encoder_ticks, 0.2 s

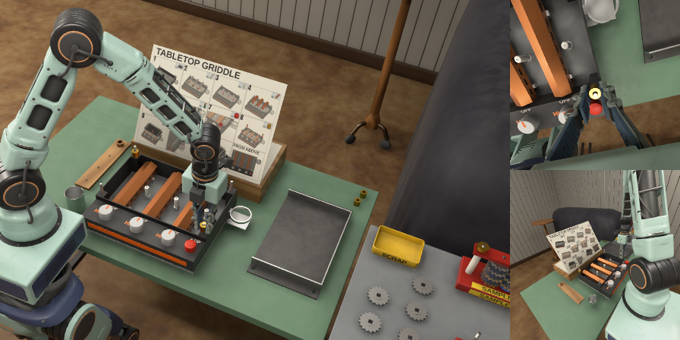R joints 39 25 -22 119 14 39 -68, 248 -353 123, -1 0 -100, -4 -100 0, 18. Torso joints 404. Base. Camera -608 -727 1241, 69 20 -70, 35 -93 8
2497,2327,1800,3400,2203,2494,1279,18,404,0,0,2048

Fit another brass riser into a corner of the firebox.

2501,2335,1803,3402,2207,2484,1274,14,404,0,0,2048
